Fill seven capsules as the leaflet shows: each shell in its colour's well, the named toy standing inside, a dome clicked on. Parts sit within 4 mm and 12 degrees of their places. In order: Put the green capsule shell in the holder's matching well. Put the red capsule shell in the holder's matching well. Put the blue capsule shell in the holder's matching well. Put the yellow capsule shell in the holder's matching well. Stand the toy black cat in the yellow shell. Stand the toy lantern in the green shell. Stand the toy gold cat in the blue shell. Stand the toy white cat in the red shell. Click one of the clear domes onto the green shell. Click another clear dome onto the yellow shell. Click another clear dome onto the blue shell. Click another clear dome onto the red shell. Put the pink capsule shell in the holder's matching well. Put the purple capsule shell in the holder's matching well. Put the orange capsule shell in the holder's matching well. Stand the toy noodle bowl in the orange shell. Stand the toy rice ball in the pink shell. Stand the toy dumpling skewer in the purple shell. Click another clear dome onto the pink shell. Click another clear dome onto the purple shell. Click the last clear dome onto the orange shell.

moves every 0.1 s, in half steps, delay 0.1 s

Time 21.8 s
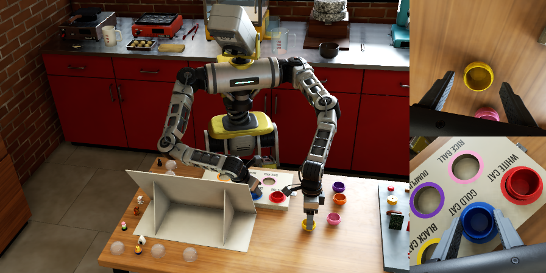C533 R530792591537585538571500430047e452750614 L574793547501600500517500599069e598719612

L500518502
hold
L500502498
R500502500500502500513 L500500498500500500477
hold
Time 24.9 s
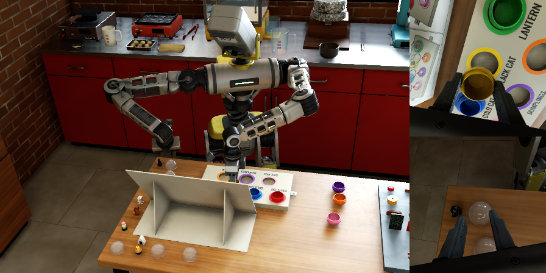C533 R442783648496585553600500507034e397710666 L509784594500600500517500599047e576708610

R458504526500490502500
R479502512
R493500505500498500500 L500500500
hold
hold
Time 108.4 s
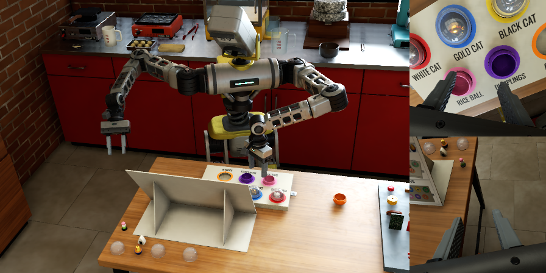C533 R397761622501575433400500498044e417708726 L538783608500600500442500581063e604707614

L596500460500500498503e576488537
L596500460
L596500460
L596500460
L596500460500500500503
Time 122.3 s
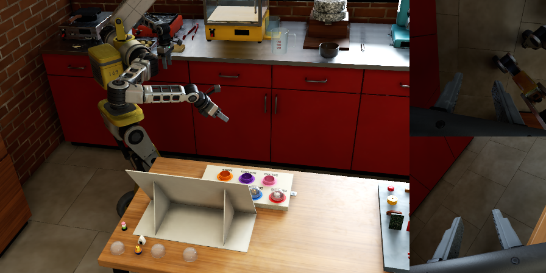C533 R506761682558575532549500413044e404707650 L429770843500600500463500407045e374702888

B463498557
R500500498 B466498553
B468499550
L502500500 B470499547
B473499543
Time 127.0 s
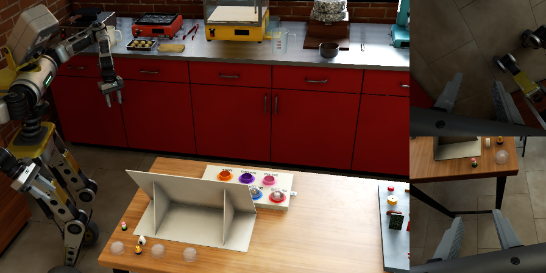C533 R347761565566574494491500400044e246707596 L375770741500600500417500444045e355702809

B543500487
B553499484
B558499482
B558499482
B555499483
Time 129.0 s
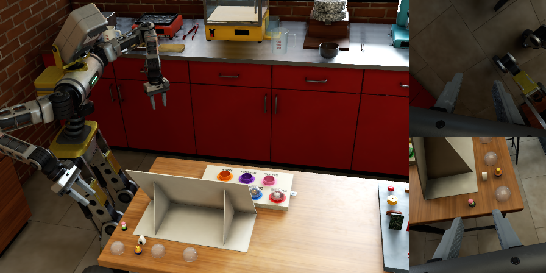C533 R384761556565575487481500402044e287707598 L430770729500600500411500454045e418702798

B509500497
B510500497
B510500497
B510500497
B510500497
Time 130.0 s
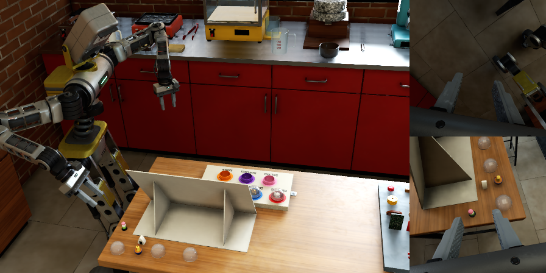C533 R392761554565575485478500402044e295707598 L442770725500600500410500456045e431702795

B510500497
B510500497
B510500497
B509500497
B508500497
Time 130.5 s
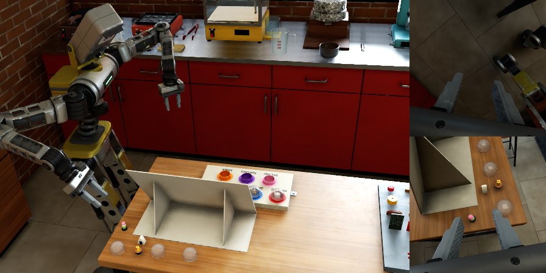C533 R396761552565575485477500403044e299707598 L448770723500600500410500457045e438702793

B508500497
B507500498
B506500498
B505500498
B505500499
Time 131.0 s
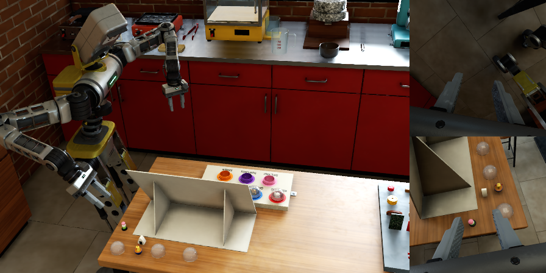C533 R398761551565575484476500403044e303707597 L452770722500600500409500458045e443702792

B504500499
B503500499
B502500499
hold
hold
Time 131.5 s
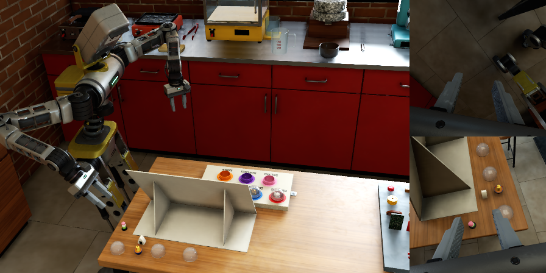C533 R400761551565575484476500403044e304707597 L454770721500600500409500458045e445702791

hold
hold
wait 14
R496500487502508502500
R493502472503518507500
R491506462506534513500
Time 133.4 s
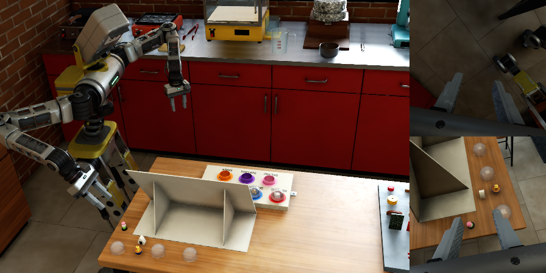C533 R399761549563576482472500404044e304706597 L454770721500600500409500458045e445702791

R490508459509550516497e531450469
R488510459511558518500e536462464
R486512458511560518500e538474461
R486516458513560517500e541486457
R487518463516560513497
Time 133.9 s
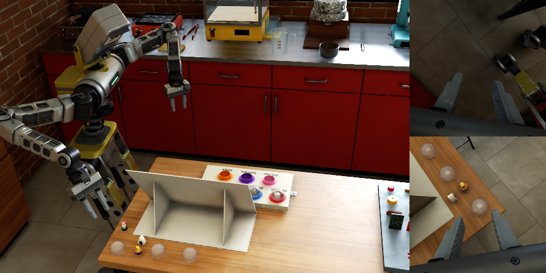C533 R395764537533587464427500432041e315696586 L454770721500600500409500458045e445702791

R487520465518560512500
R486520467520560510500
R487522471521560508500
R489526473521560506500
R491526476522560504500
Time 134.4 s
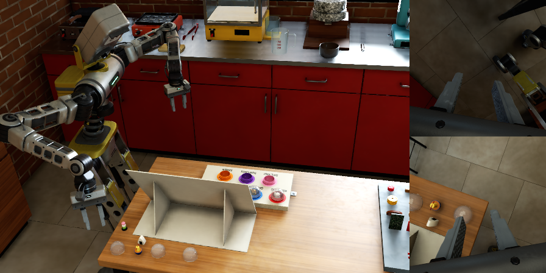C533 R392769529508595470403501477038e325697577 L454770721500600500409500458045e445702791

R492528478522558502497
R494530478523558498500e536528474
R494530480523558496500
R495530483520558494500
R497530485518554493500
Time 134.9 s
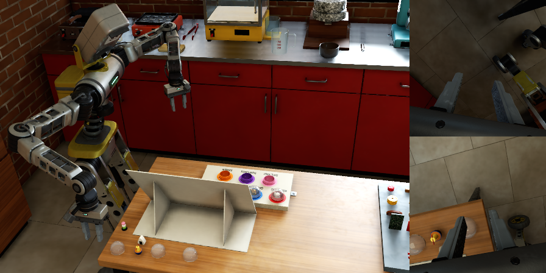C533 R390777523497599490405500532035e335702569 L454770721500600500409500458045e445702791

R499524485513542494500
R500518488509526496500
R499510494505512497500
hold
hold
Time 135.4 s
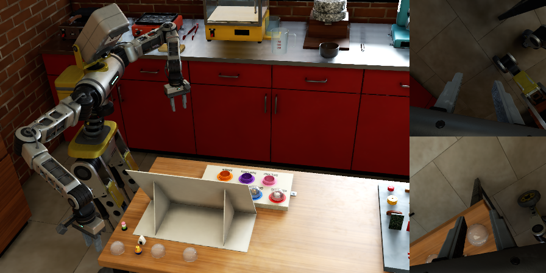C533 R390782520500600501418499558035e340705567 L454770721500600500409500458045e445702791

B500500501
B500500511
B500500529
R504500503 L500500502 B500500545
B500500552
R502500500 B500500549
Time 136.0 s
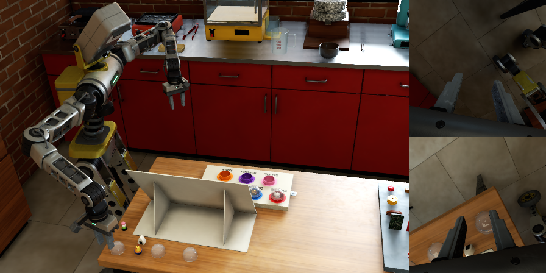C533 R403782523500600500414500551035e350705565 L452770728500600500413500451045e437702797

L500500500 B500500538
B500500519
hold
R496500497 L500500498
L500500498
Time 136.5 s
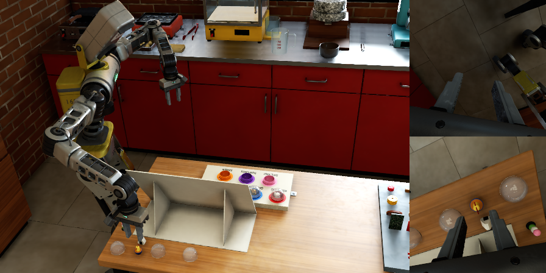C533 R423782528500600500409500541035e365705565 L447770738500600500419500441045e425702805

hold
hold
R505522503500492500500
R511542504500486500500
R509548504500488500500
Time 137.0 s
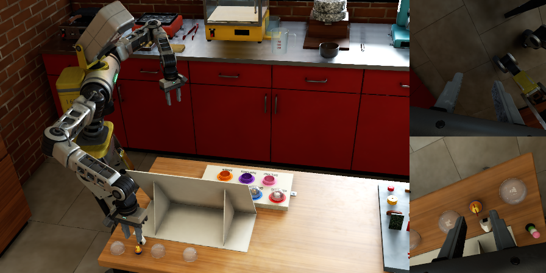C533 R422784528500600500408500539035e365705564 L447770737500600500419500442045e425702804

R504542501
R500530500
R500520500500498500497
R500510500
R500504500500500500474
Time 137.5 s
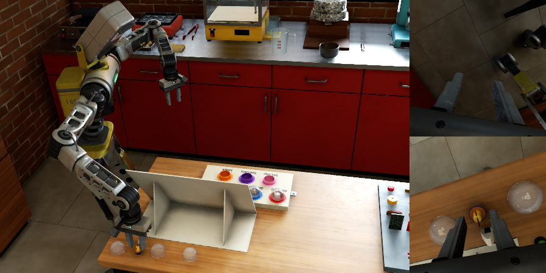C533 R424794528500600500406500533034e370707564 L447770737500600500419500442045e425702804

hold
hold
hold
hold
R500500500500500500490e492508500
Re490514500
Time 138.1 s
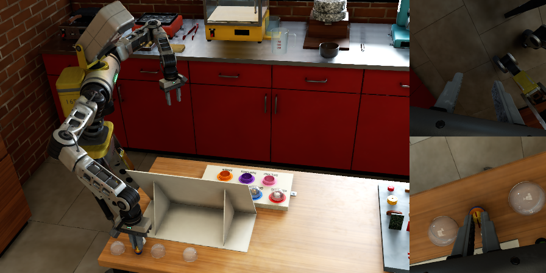C533 R424794528500600500406500533011e370707564 L447770737500600500419500442045e425702804

hold
Re492514500
Re489520502 Le500504500
hold
Re492516500 Le500498502
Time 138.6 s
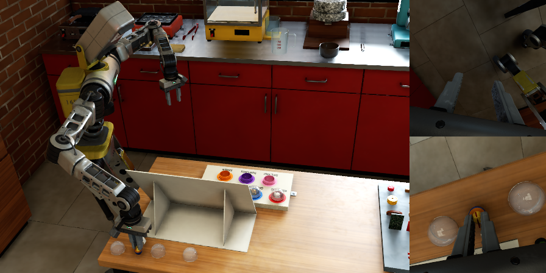C533 R424794528500600500406500533011e368712564 L447770737500600500419500442045e425703805

Re489524502 Le500500502
Re489522504
Re493520503
Re491522504
Re495524503
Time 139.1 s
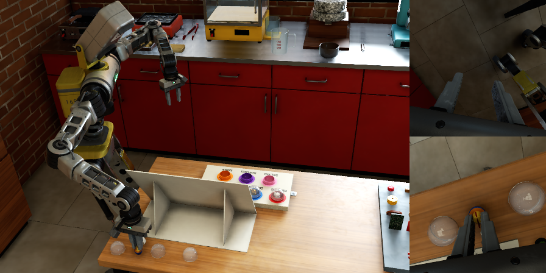C533 R424794528500600500406500533011e366717564 L447770737500600500419500442045e425703805

R500498498e493522505
R498484498498500500500e489516504
R500466500e489506502
R509438504500498500500e494496501
R519414506502494500500e504494499
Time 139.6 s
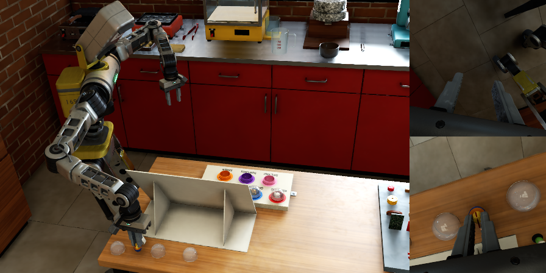C533 R424787529500600500406501533011e363721565 L447770737500600500419500442045e425703805

R529404510502490500500e515492497
R536402513500486500500e530486492
R540404514500482500500e534482492
R540404514502482500500e542478492
R538404514502480500500e548478493
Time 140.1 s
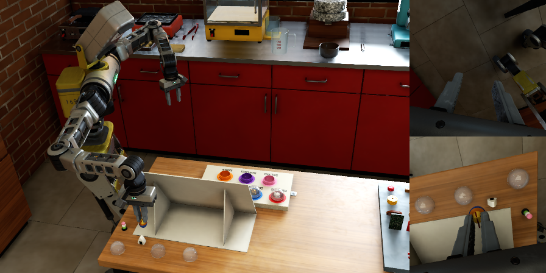C533 R433763531501600500402501521011e368718564 L447770737500600500419500442045e425703805

R538402516502478500500
R537402518502474500500
R537408520502472500500
R529436518502478500500
R516470511502488500500
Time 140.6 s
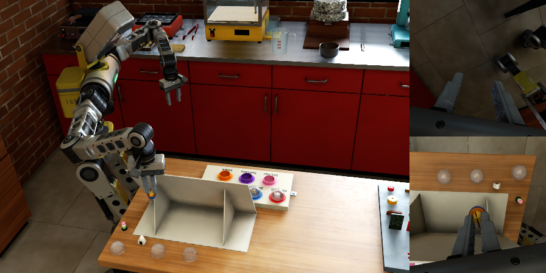C533 R443737536500600503400500498011e382711563 L447770737500600500419500442045e425703805

R507486504500494500500
R504488501500496500500e508494502
R504488503500496500500e506494501
R503488505500496500500e506494501
R505488505500496500500
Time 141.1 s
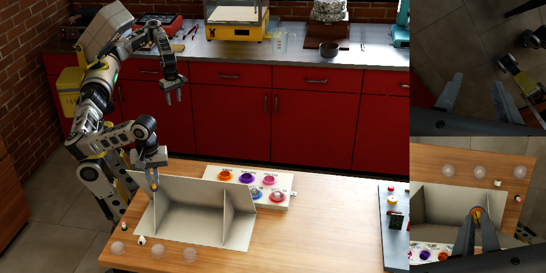C533 R445733537500600503400500493011e385708563 L447770737500600500419500442045e425702805

R505488505500494500500
R505488503e505488503
R505488505500496500500e505484503
R505490505500494500500e504480503
R505488505500494500500e502478502
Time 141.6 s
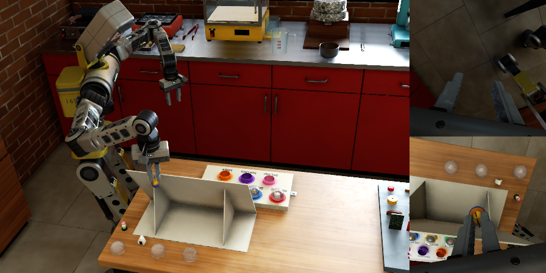C533 R446730539500600503401500488011e387705564 L447770737500600500419500442045e425702805

R505488503500496500500e504482503
R505488503502494500500e505488503
R505490505502494500500
R515480517500486500500
R537462540502466500500
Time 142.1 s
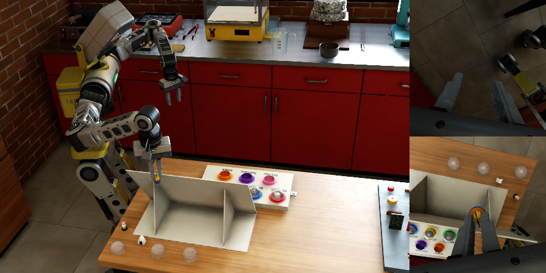C533 R448726540499600504402500482011e388701564 L447770737500600500419500442045e425702805

R555458564504452501500
R562480578504448503500
R561508581502450500500
R559528581502456500500
R554540580504462501500
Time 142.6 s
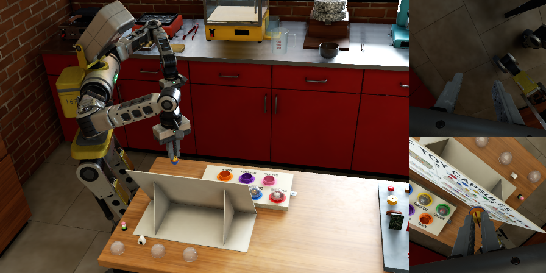C533 R463722558496600505419499442011e397691569 L447770737500600500419500442045e425703805

R552550578502466500500
R550556575502470498500
R547560572502474498500
R545564570500476498500
R543568570500478498500
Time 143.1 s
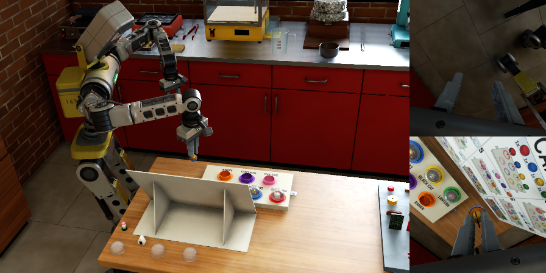C533 R476736579493600505439500421011e407690572 L447770737500600500419500442045e425703805

R544568568500480498500e545518519
R542570567500480498500e549522522
R542572565498480498500
R540570565499482496500
R540570565499484496500
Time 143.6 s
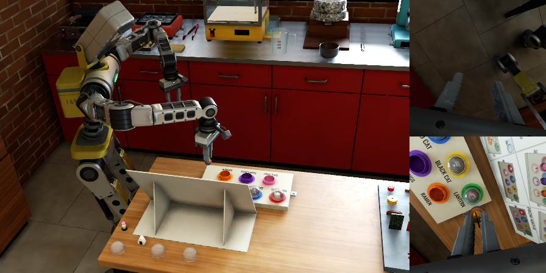C533 R488756598494600502456499410011e421693579 L447770737500600500419500442045e425703805

R540572565499484496500
R540572567499484494500
R538572565499484494500
R533566558499486494500
R526550546499490494500
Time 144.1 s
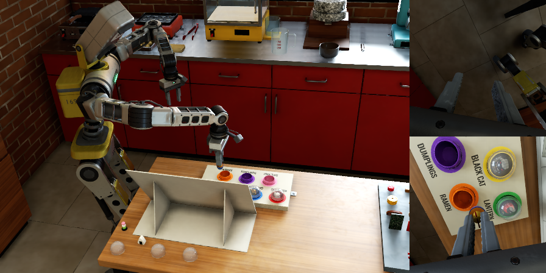C533 R499775616497600501470500405011e434700589 L447770737500600500419500442045e425703805

R517532530499494496500
R507514514
hold
R500498500500500498500
hold
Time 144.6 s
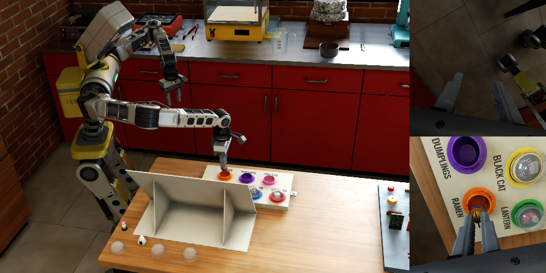C533 R502781621500600500474500403011e439704595 L447770737500600500419500442045e425703805

hold
R503516496
R504534493
R503540495
R503534496
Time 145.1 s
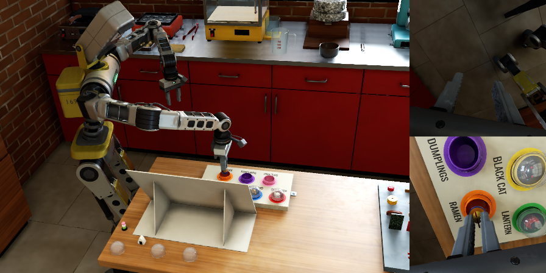C533 R502786620500600500474500403011e439706595 L447770737500600500419500442045e425703805

R500526500
R500518500
hold
R500502500500500502511
hold
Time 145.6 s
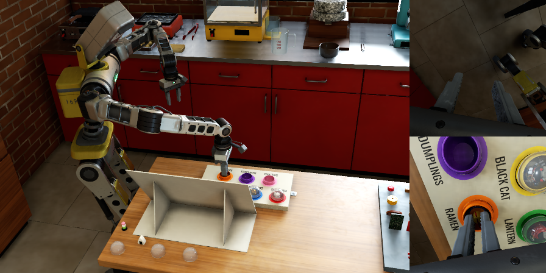C533 R502791620500600500474500403014e440709596 L447770737500600500419500442045e425703805

R500500500500500500500
hold
R500498500
R500484500
R500466500
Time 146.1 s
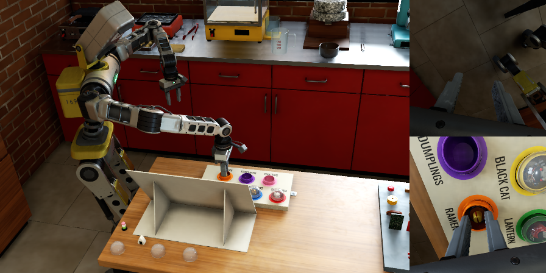C533 R502791620500600500474500403022e440709596 L447770737500600500419500442045e425703805

R500442500e493466495
R500420500e491456494
R498410500
R498414500
R500434500
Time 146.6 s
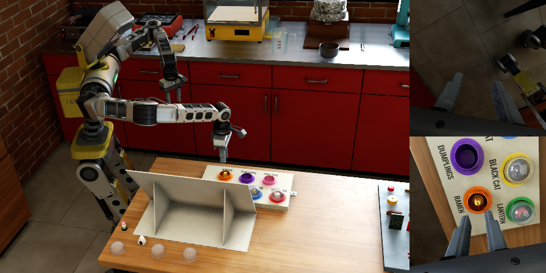C533 R502771620500600500474500403022e438700594 L447770737500600500419500442045e425703805

R500458500
R500480500
hold
hold
hold
R494496480498492498503
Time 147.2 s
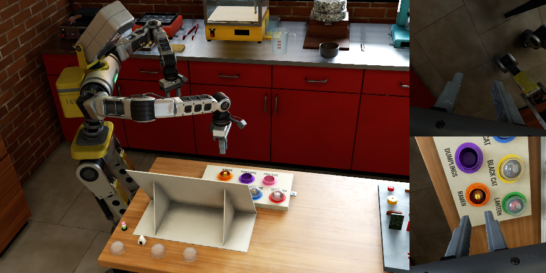C533 R502763620500600500474500403022e436696594 L447770737500600500419500442045e425703805

R488488459499486496510
R480470435499482494500
R475454418499482494506
R473442411499484494500
R472438413499486494500
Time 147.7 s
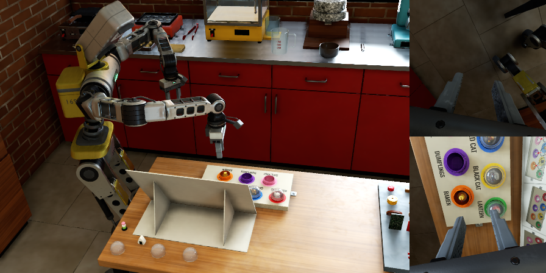C533 R498757607504600499486500401038e428694585 L447770737500600500419500442045e425703805

R474438415500488492500e444488462
R474438415500492492500
R472438413499494494500
R473440411499494494500
R473442411499494494500
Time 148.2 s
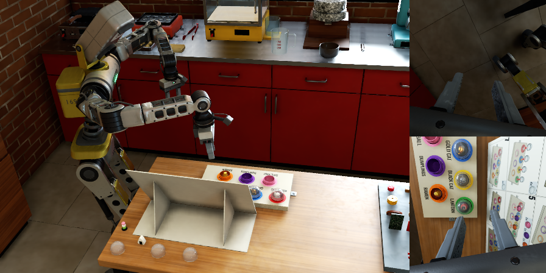C533 R491740583512599500496501400038e413692575 L447770737500600500419500442045e425703805

R473446411499496494500
R470452406497496493500
R468460404499496494500
R466472402499496494500
R465484399499496494500
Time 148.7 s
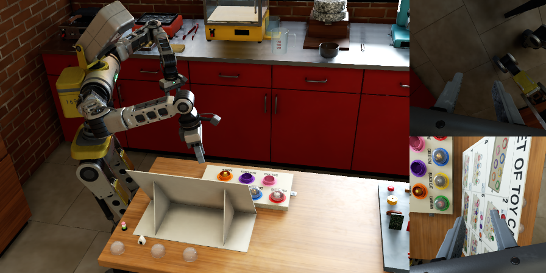C533 R483726558518598501501500400038e405693570 L447770737500600500419500442045e425703805

R461502400500496492500e480504490
R458518404500494492500
R456538412498494489500
R458558422498494487500
R457572437500494488500
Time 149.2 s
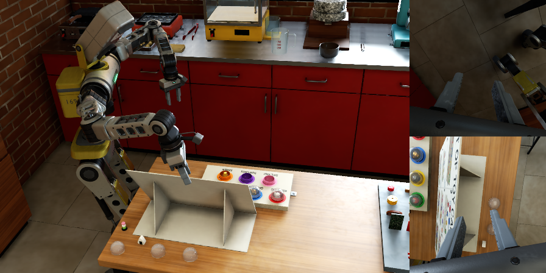C533 R471729532526597502506500400038e399697567 L447770737500600500419500442045e425703805

R457582449501494486500
R458590465501494484500
R455594479501494484500
R453594491502498482500
R451592501502502482500
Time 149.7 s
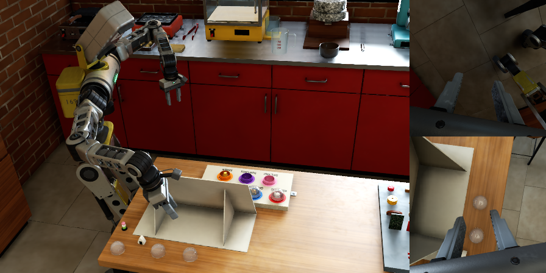C533 R460752520539592505512500401038e384711563 L447770737500600500419500442045e425703805

R446588514502508482500e407576514
R442582525502514482500e401584527
R438572537502522482500
R432560546502528482500
R428546553499534484500e389558568
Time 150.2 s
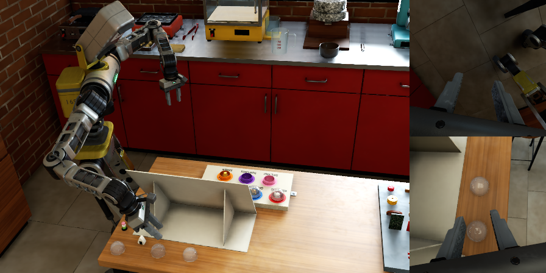C533 R444775524554584500501499400038e358731569 L447770737500600500419500442045e425703805

R430532555499538485500
R443520550500534490500e417514561
R460510537499526494500e439490541
R480504520501514496500e467488520
hold
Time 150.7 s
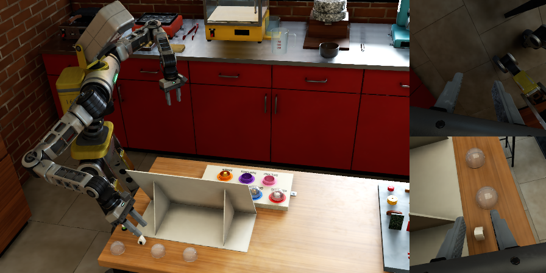C533 R428783537561577481470499404038e333739585 L447770737500600500419500442045e425703805

hold
hold
R499518504e498490498
R499534506e497480493
R499540504e498474489
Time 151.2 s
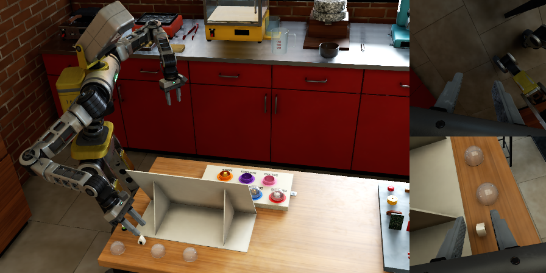C533 R427784539561577480469500405038e331737585 L447770737500600500419500442045e425703805

R498536502e502476488
R498526502e502484492
R500516502500498500496e502484492
R500508500e502484492
R500504500500500500471e501486494
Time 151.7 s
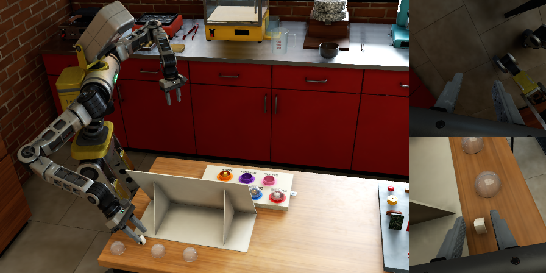C533 R427792539561577480469500405038e332732583 L447770737500600500419500442045e425703805

R500502500e501490496
hold
hold
R500496500
R500480500
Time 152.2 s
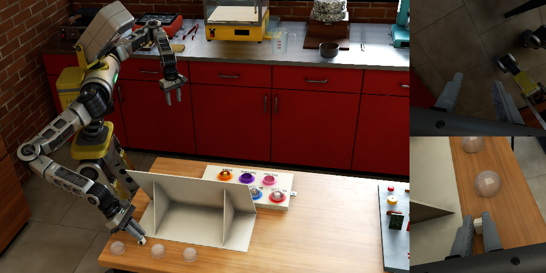C533 R427793539561577480469500405014e332730582 L447770737500600500419500442045e425703805

R505462497500498500500
R525450485500482500500e520490482
R551444471500464500500e548500465
R571446463500452500500e577504450
R579448461500448500500e596498446
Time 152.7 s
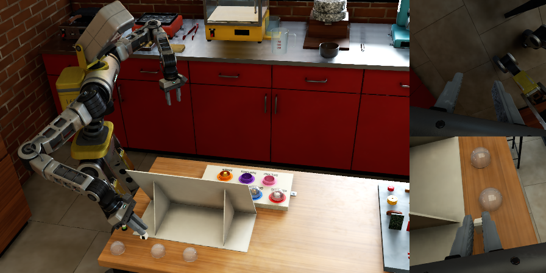C533 R432783536563577489482500402014e336728578 L447770737500600500419500442045e425703805

R579444463498450500500e606486448
R576438466498454500500e611470455
R571428471498464500500e607460464
R563420478498472500500
R556414487498482500500
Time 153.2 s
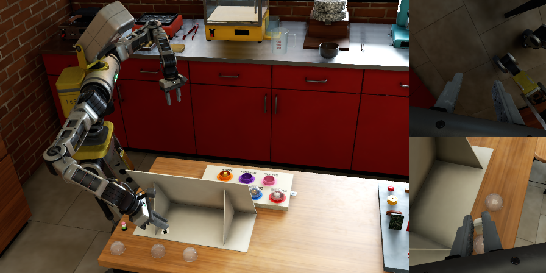C533 R453766526562576517526500403014e365722565 L447770737500600500419500442045e425703805

R555408492500490500500
R551408500500498502500
R549408508500506502500
R550410516498512502500
R553412523498516502500
